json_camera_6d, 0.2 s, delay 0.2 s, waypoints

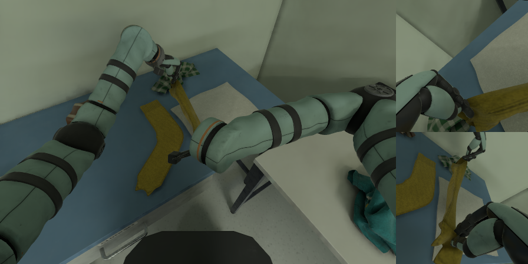R 22 42 496, 1 57 82, 3 -82 57, 0, tips 14 35 103, 18 46 105, 7 45 105. L -83 -184 652, 1 57 82, -69 59 -41, 0, tips 7 -46 100, 16 -26 97, 2 -49 109. Base. Head 0 48. Camera 1365, 0 -57 -82
{"right": {"position": [0.022, 0.042, 0.496], "rotation": [-0.999, -0.023, 0.023, 0.032, -0.819, 0.573], "gripper": 0.000, "thumb": [0.014, 0.035, 0.103], "index": [0.018, 0.046, 0.105], "middle": [0.007, 0.045, 0.105]}, "left": {"position": [-0.083, -0.184, 0.652], "rotation": [0.722, 0.565, -0.399, -0.692, 0.594, -0.410], "gripper": 0.000, "thumb": [0.007, -0.046, 0.100], "index": [0.016, -0.026, 0.097], "middle": [0.002, -0.049, 0.109]}, "base": [0.000, 0.000, 0.000], "head": [0.000, 0.839]}

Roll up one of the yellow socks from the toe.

{"right": {"position": [-0.027, 0.053, 0.495], "rotation": [-0.989, -0.118, 0.090, 0.148, -0.810, 0.568], "gripper": 0.000, "thumb": [0.018, 0.069, 0.081], "index": [0.016, 0.022, 0.091], "middle": [0.004, 0.032, 0.098]}, "left": {"position": [-0.082, -0.188, 0.662], "rotation": [0.602, 0.653, -0.459, -0.799, 0.496, -0.341], "gripper": 0.001, "thumb": [0.018, -0.073, 0.081], "index": [0.014, -0.015, 0.089], "middle": [0.005, -0.026, 0.096]}, "base": [0.000, 0.000, 0.000], "head": [-0.001, 0.839]}
